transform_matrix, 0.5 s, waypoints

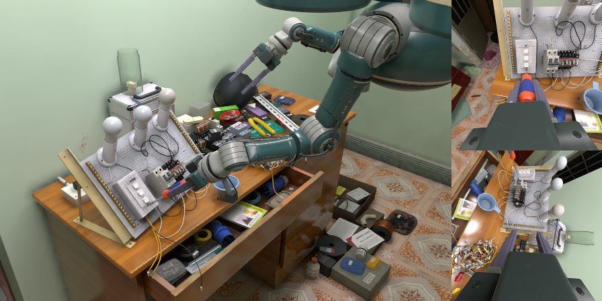R 439 96 431, 43 57 -69, 75 19 63, 42. L 348 456 277, 73 13 -67, 23 -97 6, 25. Camera -317 1025 909, 56 -65 -51, -75 -66 0
right matrix: -0.493 0.754 0.435 0.439 0.796 0.190 0.574 0.096 0.350 0.629 -0.694 0.431; gripper: 0.042
left matrix: 0.645 0.225 0.730 0.348 0.193 -0.973 0.130 0.456 0.739 0.057 -0.671 0.277; gripper: 0.025

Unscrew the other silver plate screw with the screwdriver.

right matrix: -0.493 0.754 0.435 0.439 0.797 0.190 0.574 0.096 0.350 0.629 -0.694 0.431
left matrix: 0.456 -0.520 0.722 0.349 -0.836 -0.529 0.147 0.453 0.306 -0.671 -0.676 0.278; gripper: 0.000
